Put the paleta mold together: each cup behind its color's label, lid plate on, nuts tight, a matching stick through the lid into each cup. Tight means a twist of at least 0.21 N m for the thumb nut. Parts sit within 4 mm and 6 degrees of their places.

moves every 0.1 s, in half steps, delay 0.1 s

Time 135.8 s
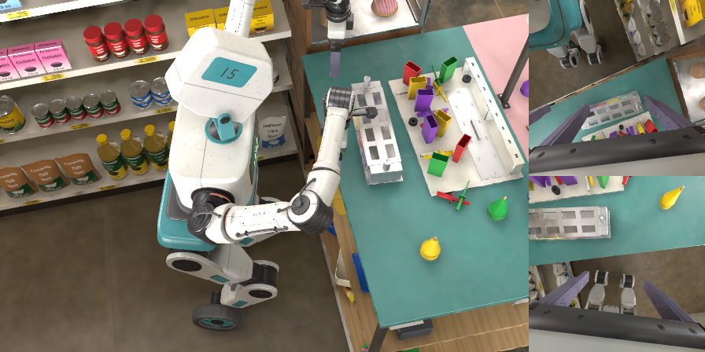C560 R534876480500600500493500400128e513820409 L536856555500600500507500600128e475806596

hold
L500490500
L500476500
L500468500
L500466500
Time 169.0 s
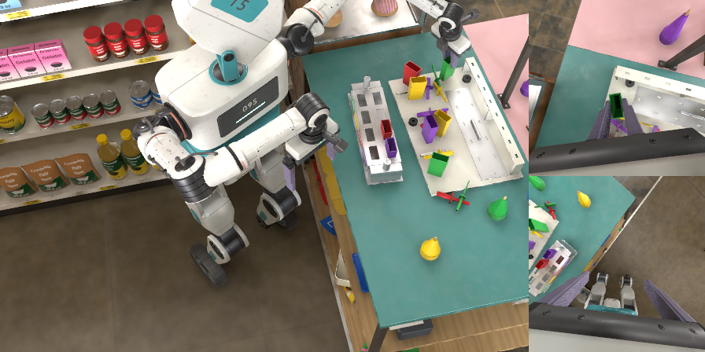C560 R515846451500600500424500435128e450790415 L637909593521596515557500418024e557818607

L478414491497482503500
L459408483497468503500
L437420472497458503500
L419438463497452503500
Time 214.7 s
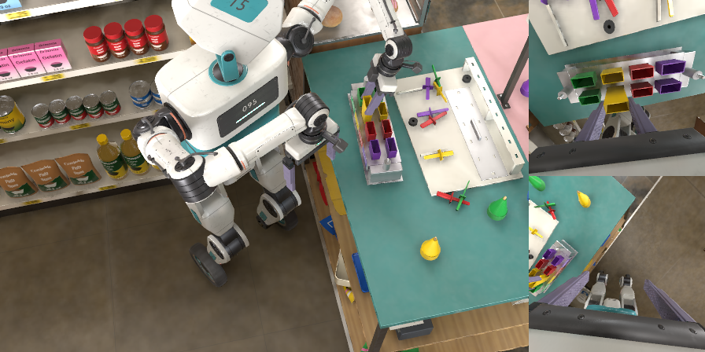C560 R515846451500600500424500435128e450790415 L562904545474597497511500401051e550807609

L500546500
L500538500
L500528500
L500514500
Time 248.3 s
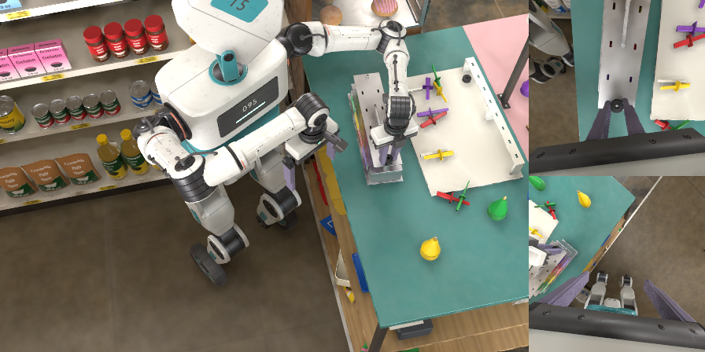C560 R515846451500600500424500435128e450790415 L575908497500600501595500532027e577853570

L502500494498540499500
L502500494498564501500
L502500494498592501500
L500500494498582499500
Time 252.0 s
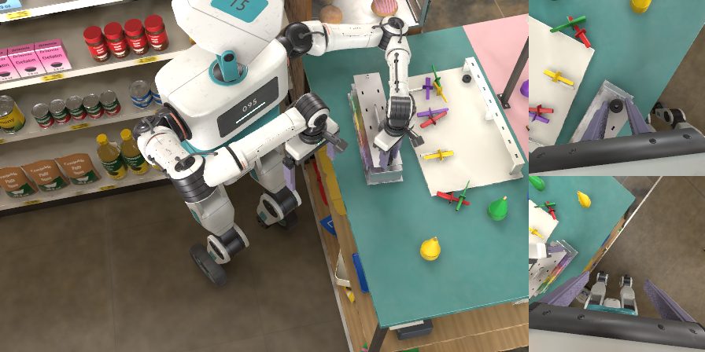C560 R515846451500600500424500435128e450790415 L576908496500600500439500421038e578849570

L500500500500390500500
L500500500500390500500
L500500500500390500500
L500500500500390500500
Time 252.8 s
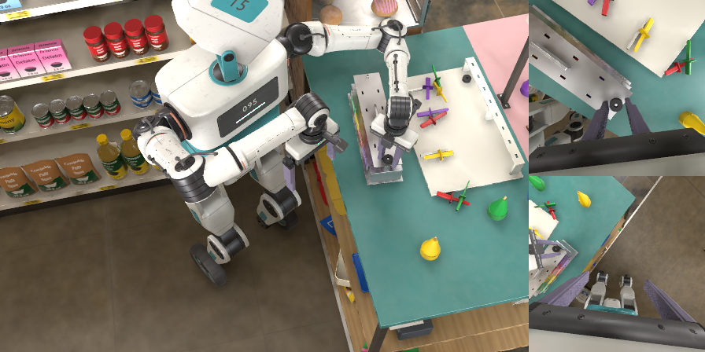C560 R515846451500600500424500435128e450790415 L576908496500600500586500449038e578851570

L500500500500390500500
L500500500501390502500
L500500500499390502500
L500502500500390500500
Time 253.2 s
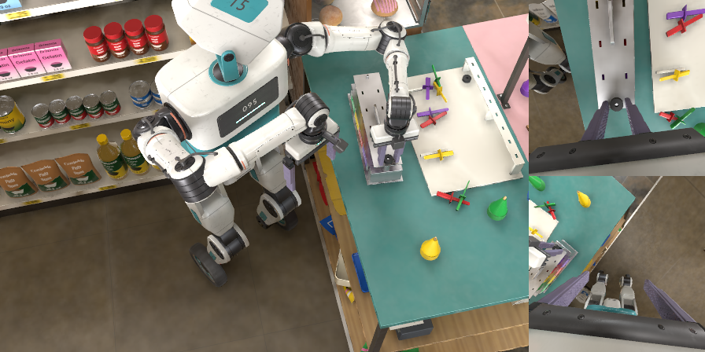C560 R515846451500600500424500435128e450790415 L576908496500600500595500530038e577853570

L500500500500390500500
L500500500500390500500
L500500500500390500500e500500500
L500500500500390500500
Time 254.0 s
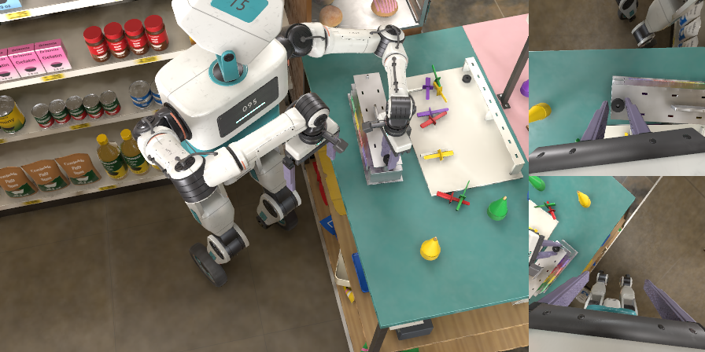C560 R515846451500600500424500435128e450790415 L576908496500600500458500591038e576856570

L500500500500394500484
L500500500500428500500
L500500500500472500500
hold
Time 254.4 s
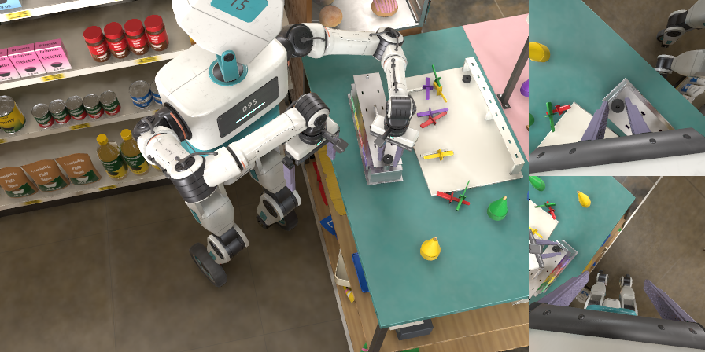C560 R515846451500600500424500435128e450790415 L576908496500600500412500548038e576858569

hold
hold
L502500499500504500500
L502500499500538500500
L502500499500582500500
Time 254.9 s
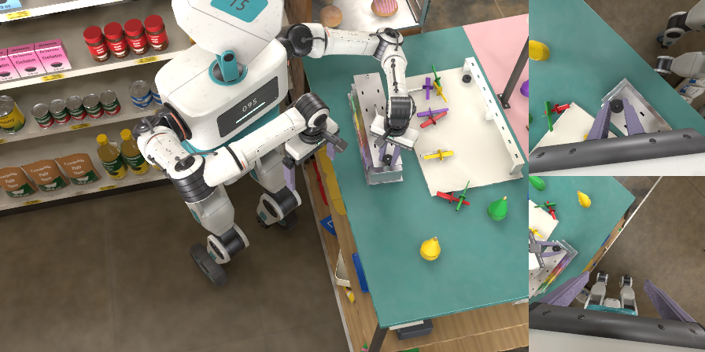C560 R515846451500600500424500435128e450790415 L575908496499600500413499549027e575859569

L502500499498606499500
L502500499498612499500
L502500499498612499500
L505500497498612499500
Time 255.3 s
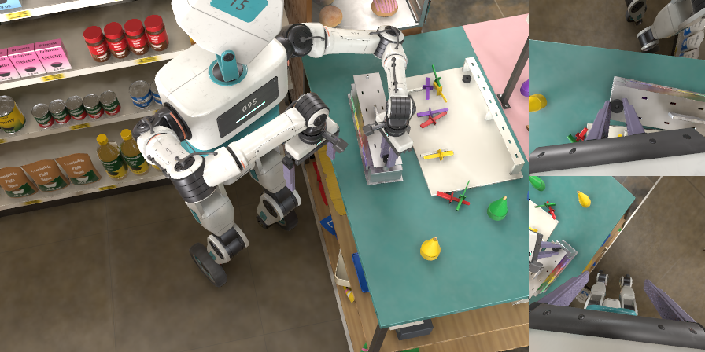C560 R515846451500600500424500435128e450790415 L575908496499600500466500594027e576857569

L505500497498612499500
L504500495498612499500
L504500495498612499500
L504500495498612499500
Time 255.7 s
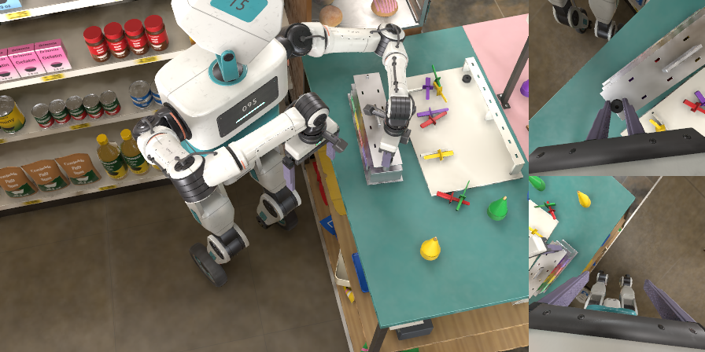C560 R515846451500600500424500435128e450790415 L575908497499600501548500588027e577855570

L504500495498612499500
L504500495498612499500e503488503
L502500492498612501500
L502500492498612501500
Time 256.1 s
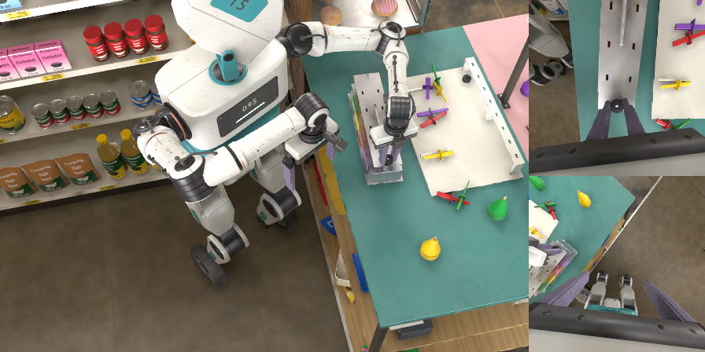C560 R515846451500600500424500435128e450790415 L575908497500600501597500523027e577853570

L500500492498612501500
L500500494498612501500
L500500494498612501500
L500500494498612501500
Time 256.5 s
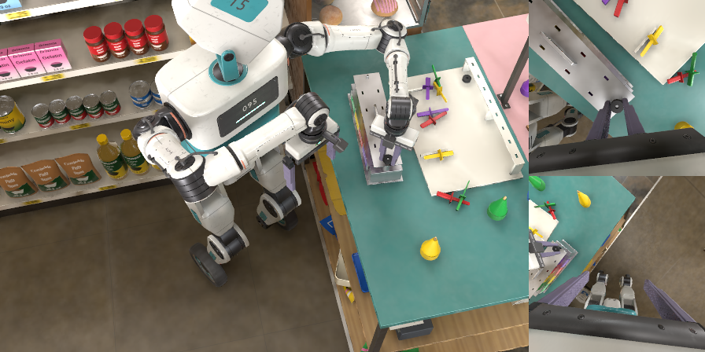C560 R515846451500600500424500435128e450790415 L576908497500600501582501442027e578852570

L498500493498614501500
L497500495498614501500
L497500495498612501500
L497500495499612502500
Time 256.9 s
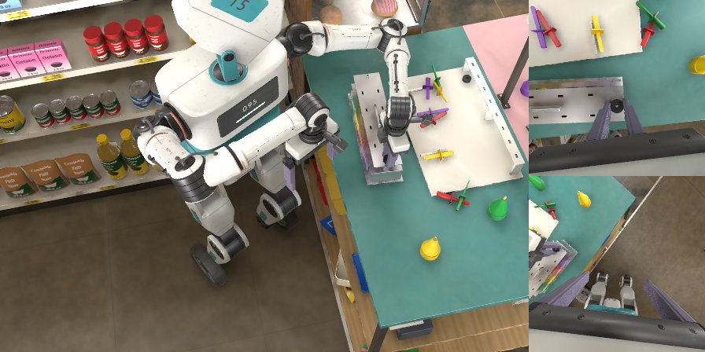C560 R515846451500600500424500435128e450790415 L576908496501600501511501401027e578851570

L497500495499612502500
L497500497499612502500e503488503
L499500498499614502500
L499500498499610502500
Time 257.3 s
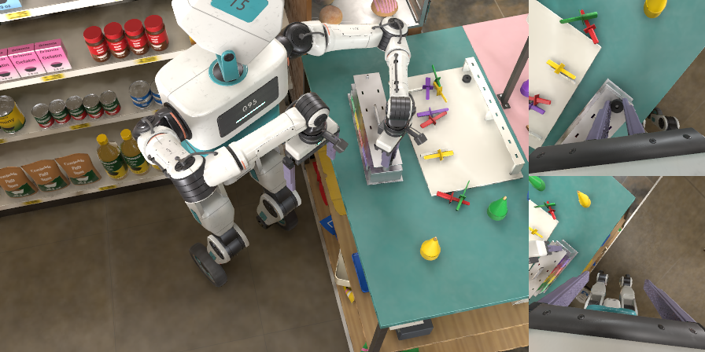C560 R515846451500600500424500435128e450790415 L576908496501600500433501426027e578849570

L499500498499572502500
L500500500499528502500
hold
hold
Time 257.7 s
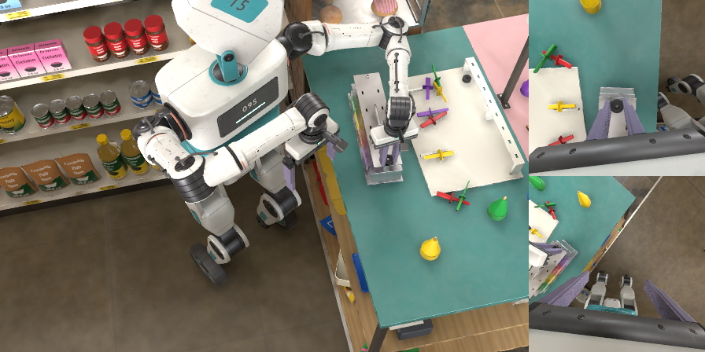C560 R515846451500600500424500435128e450790415 L576908496500600500404500472027e578848571

L500500500500500500511
hold
hold
hold
L500500500499496502500
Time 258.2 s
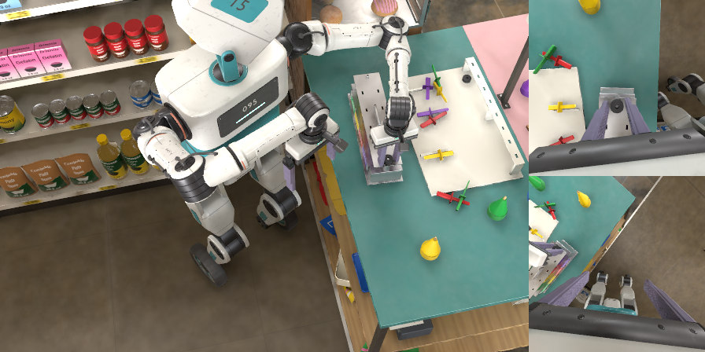C560 R515846451500600500424500435128e450790415 L576908496500600500404500472038e578848571

L500500500500462500500
L500500500500418500500
L500500500500396500500
L500500500500390500500
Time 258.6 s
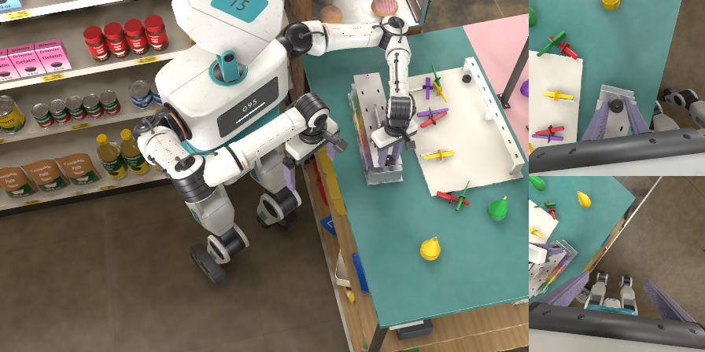C560 R515846451500600500424500435128e450790415 L576908496500600500417500444038e578849571

L500500500500388500500
L498500499500390500500
L500500500500390500500
L500500500500390500500
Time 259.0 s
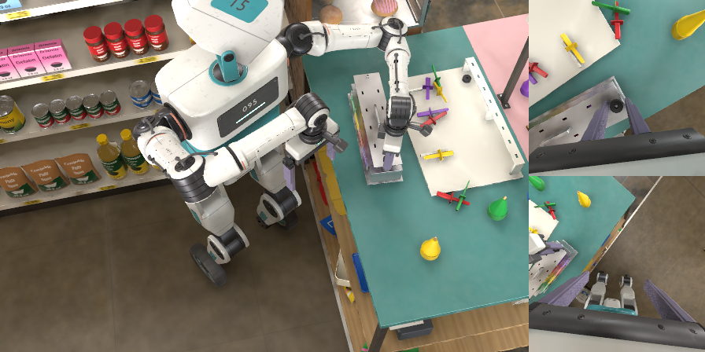C560 R515846451500600500424500435128e450790415 L576908496500600500487500401038e578850571

L500500500500390500500e500500500
L500500500500390500500
L500500500500390500500
L500500500502390501500
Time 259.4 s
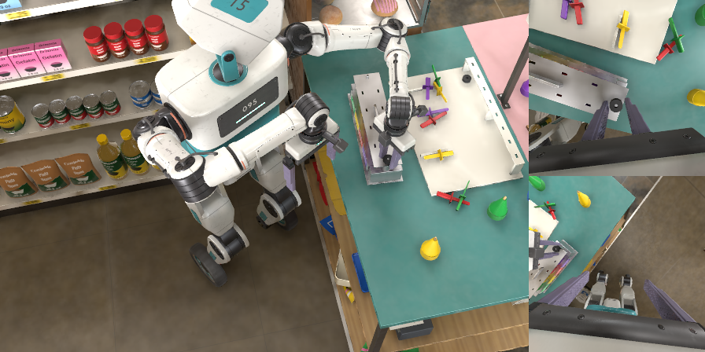C560 R515846451500600500424500435128e450790415 L576908496500600500566500425038e578851571

L500500500501390502500
L500500500500390500500
L500500500500390500500
L500500500500390500500
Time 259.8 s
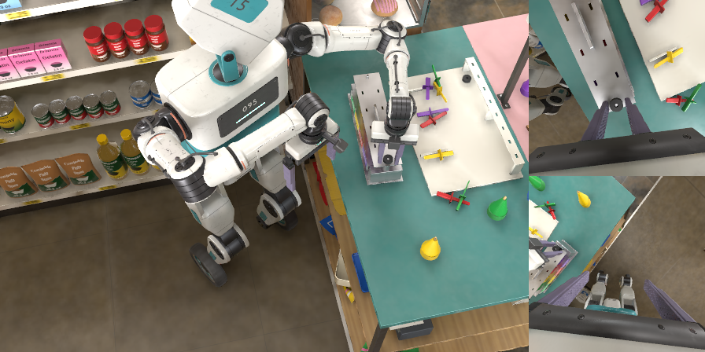C560 R515846451500600500424500435128e450790415 L576908496500600500600500499038e577853570

L500502500500390500500
L500500500500390500500
L500500500500390500500e500502500
L500500500500390500500
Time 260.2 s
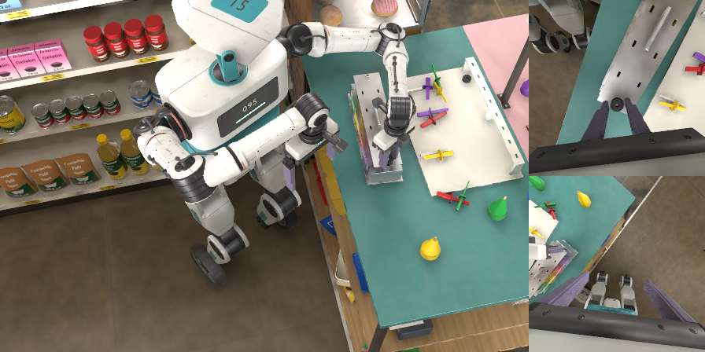C560 R515846451500600500424500435128e450790415 L576908496500600500567500574038e577855570

L500500500500390500500
L500500500499388502500
L500500500499388502500
L500500500500390500500
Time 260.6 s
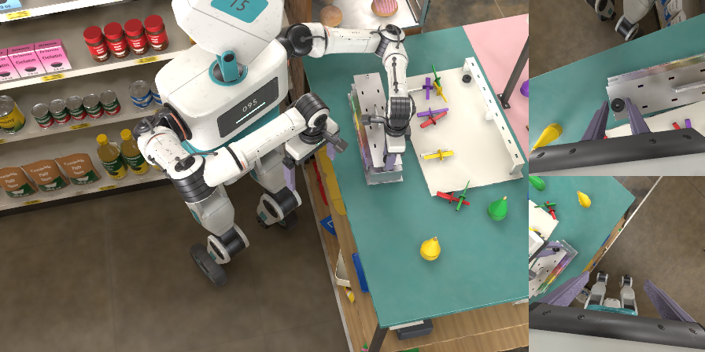C560 R515846451500600500424500435128e450790415 L576908496500600500489500599038e576856570

L500500500500390500500
L498500499500394500484
L500500500500428500500
L500500500500472500500
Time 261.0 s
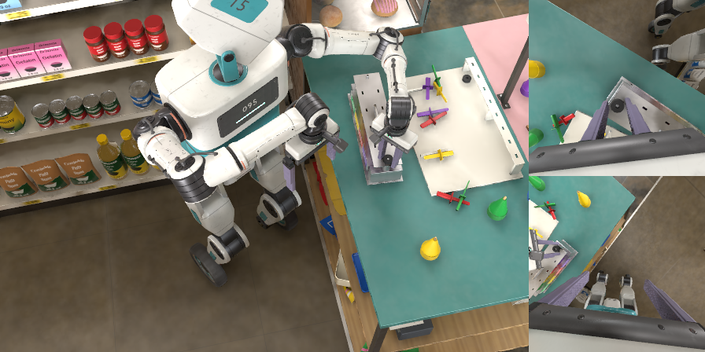C560 R515846451500600500424500435128e450790415 L575908496500600500419500558038e576859569

hold
L502500499500504500500
L502500499500538500500
L502500499500582500500
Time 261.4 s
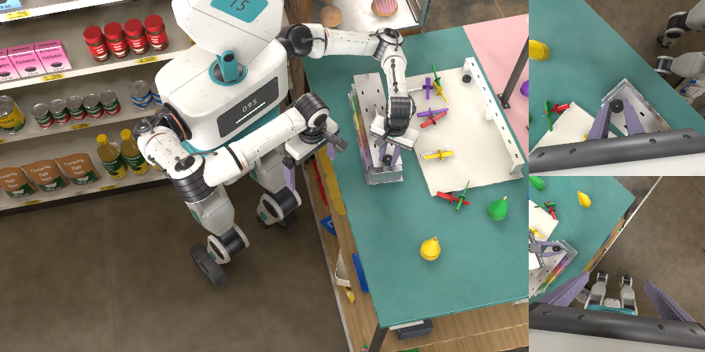C560 R515846451500600500424500435128e450790415 L575908496500600500413500548027e575859569

L502500499500604500500
L502500499500610500500e505482504
L502500499498610499500
L503500497498610499500
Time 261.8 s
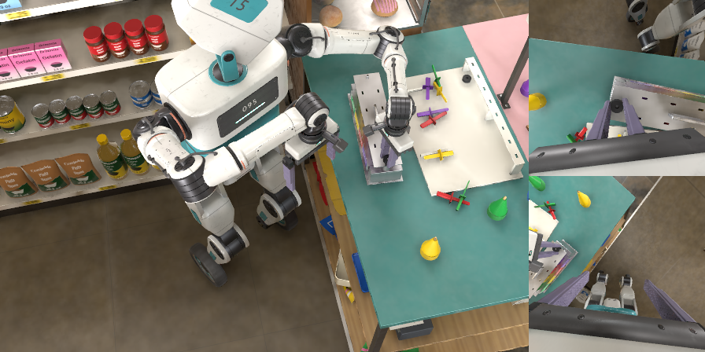C560 R515846451500600500424500435128e450790415 L575908496499600500465500594027e576856570

L503500497498610499500
L503500497498610499500
L504500495498610499500
L504500495498610499500
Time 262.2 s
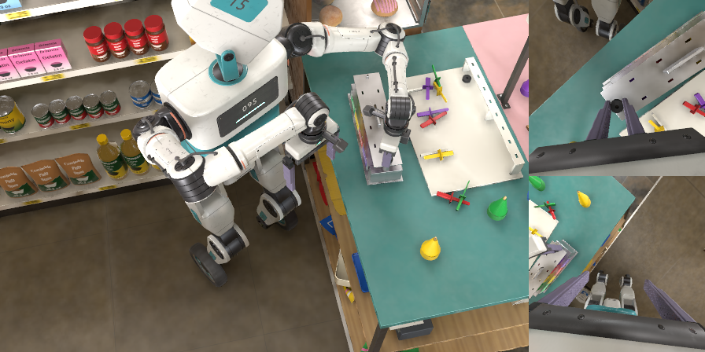C560 R515846451500600500424500435128e450790415 L575908497500600501545500589027e577854570

L504500495498612499500
L502500494498612499500
L502500494498610501500
L502500494498610501500
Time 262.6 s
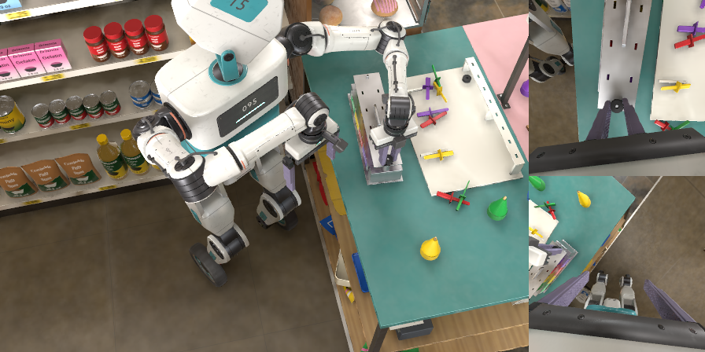C560 R515846451500600500424500435128e450790415 L575908497500600501596500526027e577853570

L502500494498610501500
L500500494498610501500
L500500494498612499500
L500500494498610499500
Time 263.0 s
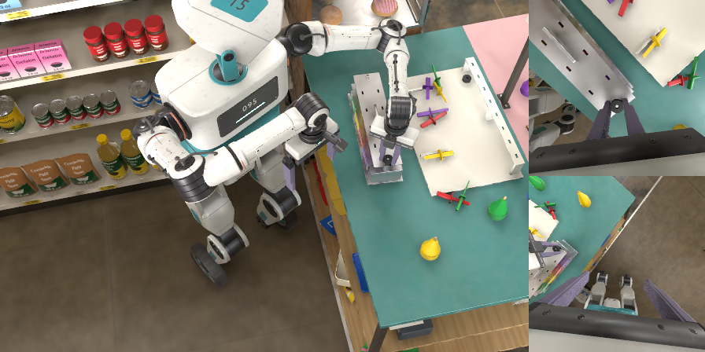C560 R515846451500600500424500435128e450790415 L576908497500600501585500447027e577852571

L500500494498592501500
L497500495499570502500
L497500495500558500500
L497500495498556499500
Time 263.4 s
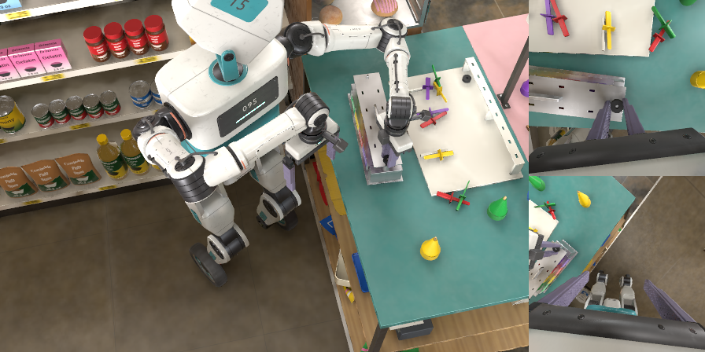C560 R515846451500600500424500435128e450790415 L576908497500600500532500405027e578851571

L497500495498556501500
L497500495499556502500e504488501
L497500495499556502500
L497500495499556502500
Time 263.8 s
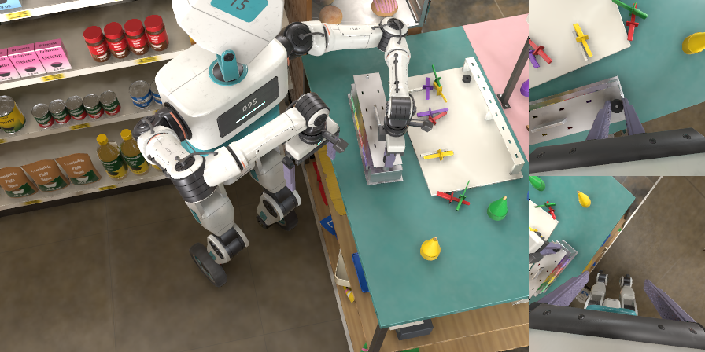C560 R515846451500600500424500435128e450790415 L576908496500600500491500400027e578849571

L499500498498556499500
L499500498498556499500
L499500498499556502500
L499500498499556502500
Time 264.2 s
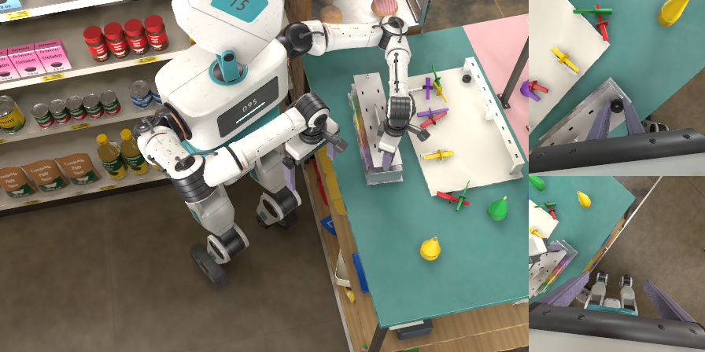C560 R515846451500600500424500435128e450790415 L576908496500600500452500412027e578849571

L499500498500556500500
L499500498498556499500
L499500498498538499500
L498500499500516500500
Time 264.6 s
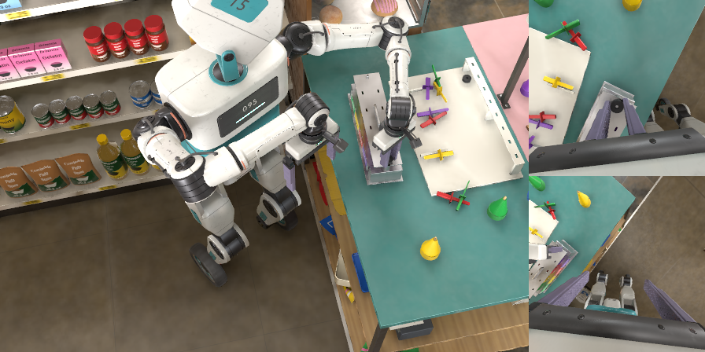C560 R515846451500600500424500435128e450790415 L576908496500600500421500439029e578848571

hold
hold
L498500499499502502513
hold
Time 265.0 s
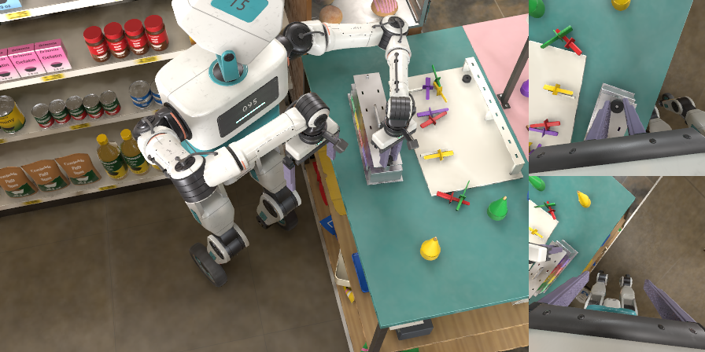C560 R515846451500600500424500435128e450790415 L576908496500600500417500444029e578848571

hold
hold
hold
hold
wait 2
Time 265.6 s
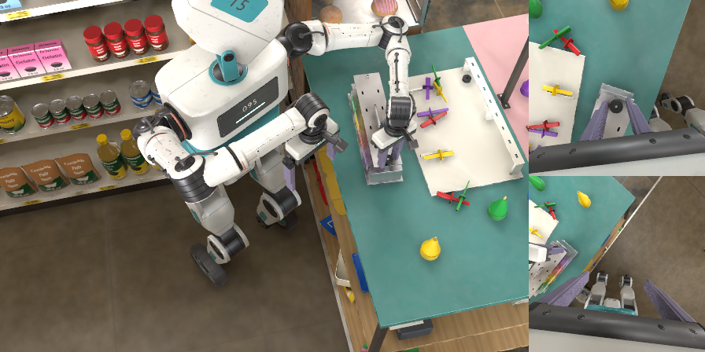C560 R515846451500600500424500435128e450790415 L575908496500600500417499445042e578848571

L500482500
L501462502500500500510
L513446519500498500500
L528440538501494498500
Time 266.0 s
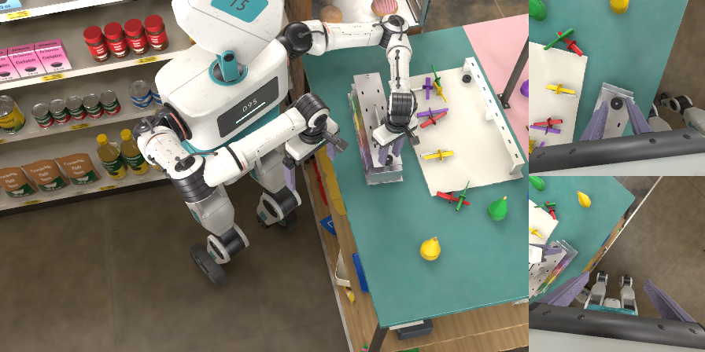C560 R515846451500600500424500435128e450790415 L576903497500600500417499444043e579847571

L548460563501484496500
L564484584502476492500
L570502593501468490500
L572512593500462487500
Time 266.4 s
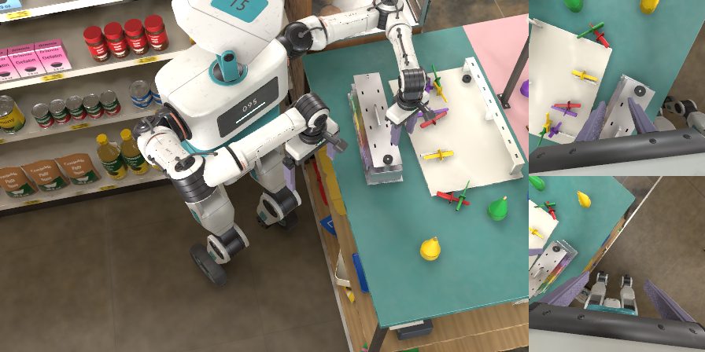C560 R515846451500600500424500435128e450790415 L588896512504600501426503433052e575839583

L572518591500458485500
L572522591498458485500
L572522591496460484500
L572520593496460484500
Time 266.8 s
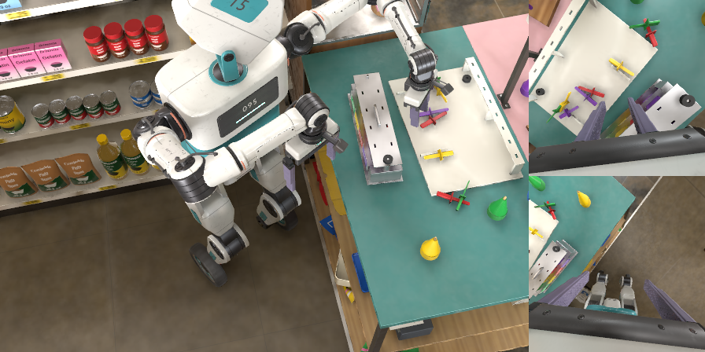C560 R515846451500600500424500435128e450790415 L604900532514599502451509413052e566828598

L572520593496460484500e465468533
L571520591495460484500
L571520591493460483500
L570522593492460485500
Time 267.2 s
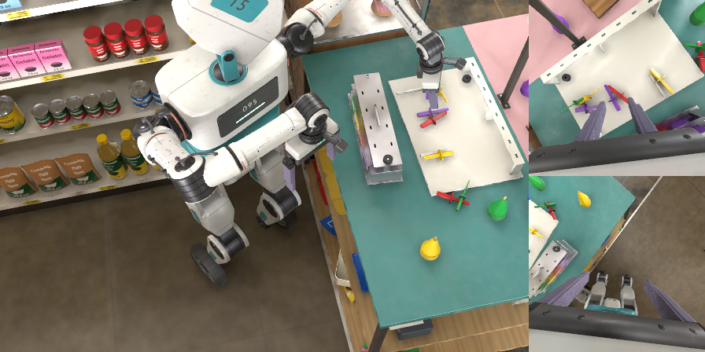C560 R515846451500600500424500435128e450790415 L620904553525597504481509402052e558820606

L572522591492460485500
L572522591492464485500
L571524589493470488500
L568528586495478490500
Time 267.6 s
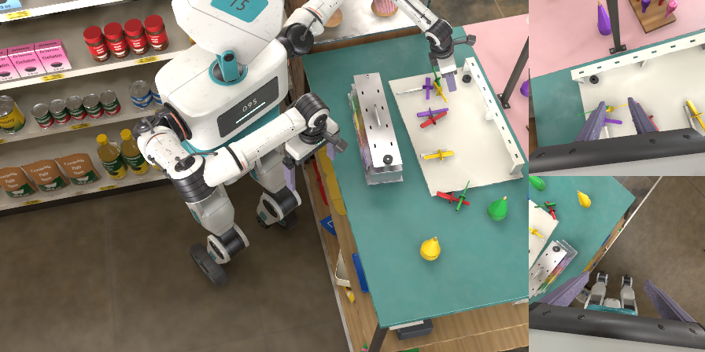C560 R515846451500600500424500435128e450790415 L636909574533594506511503401052e555817608

L564536576496488493500
L557540566
L541540538
L523536513
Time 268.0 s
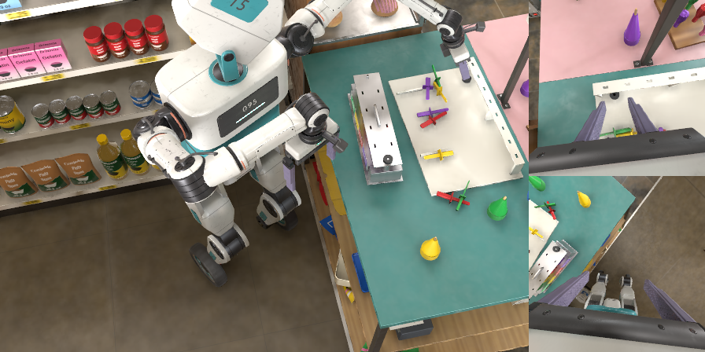C560 R515846451500600500424500435128e450790415 L649917590536593507519500402052e559821605

L510520501
L502506499
hold
hold
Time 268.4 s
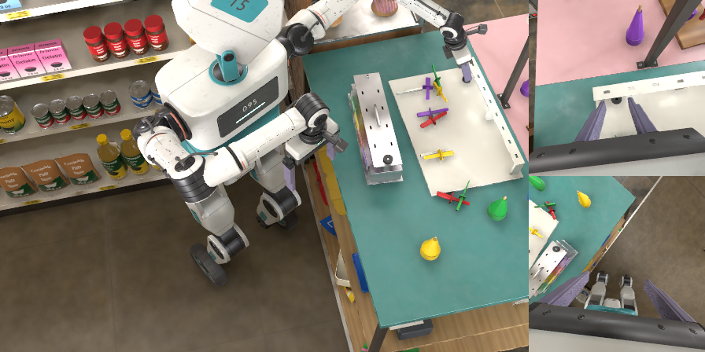C560 R515846451500600500424500435128e450790415 L651921591537593507519500402052e562825603

hold
L504514499
L508528500
L512534502
L512534502
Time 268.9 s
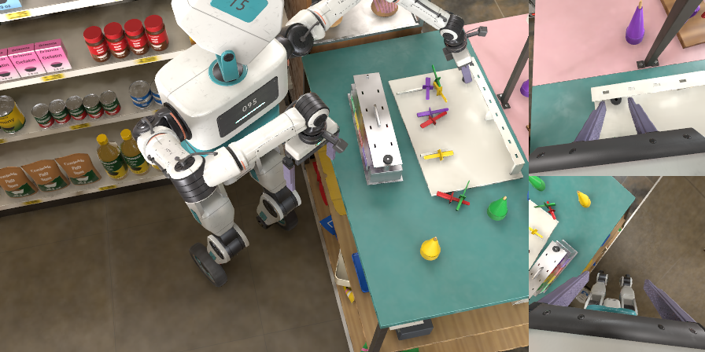C560 R515846451500600500424500435128e450790415 L652924590537593507519500402052e563826602

L511530504
L510522503
L504512501
hold
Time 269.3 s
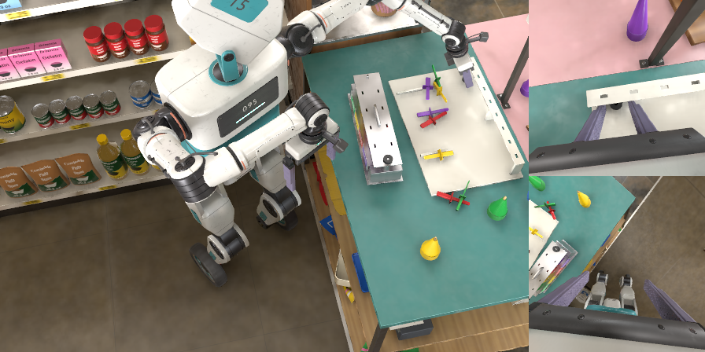C560 R515846451500600500424500435128e450790415 L655931591536593507519500402052e566831599

hold
L500500500500500500472
hold
hold
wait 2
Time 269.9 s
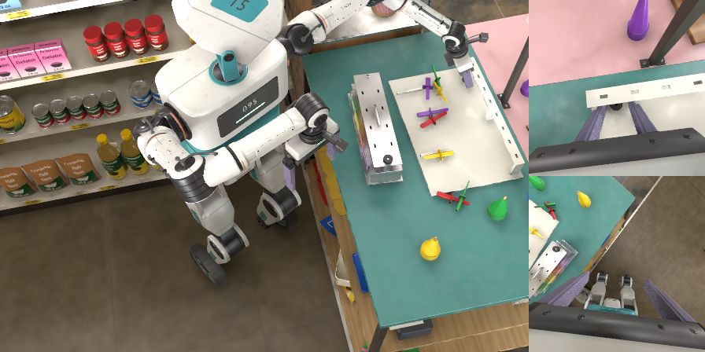C560 R515846451500600500424500435128e450790415 L655931591537593507519500402052e566831599

hold
hold
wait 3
L485496500
L470492501
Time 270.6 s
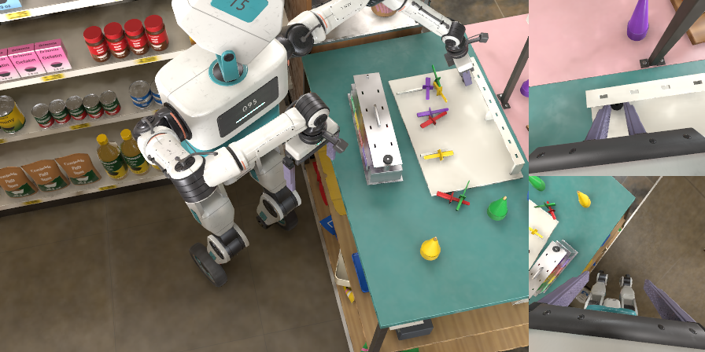C560 R515846451500600500424500435128e450790415 L655931591537593507519500402029e566831599

L465478504
L466464502500498500500
L465444500499494502500
L457432495497488503500e462458530
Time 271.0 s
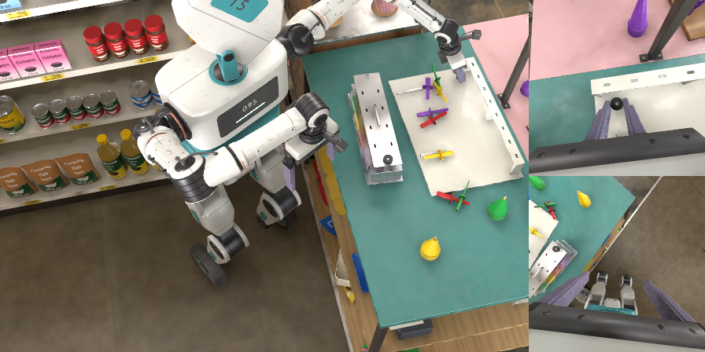C560 R515846451500600500424500435128e450790415 L648926591537593507519500402029e561824604

L436438489493466508500e460462528
L412452486492442512500
L404464485492430512500
L404470487492426512500
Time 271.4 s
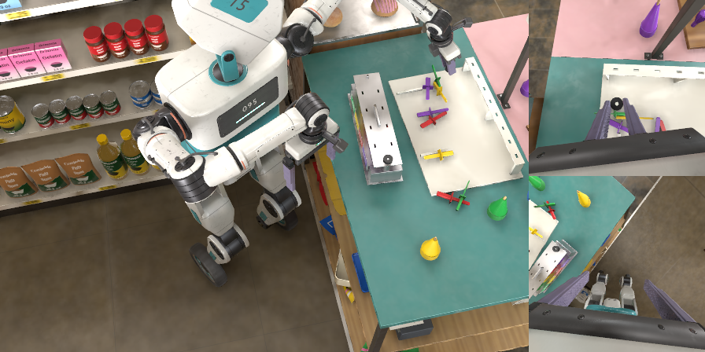C560 R515846451500600500424500435128e450790415 L634913589530595512544498410029e553815609

L405474488495424511500
L404476485499422510500
L404476485502422507500
L404476485505422506500
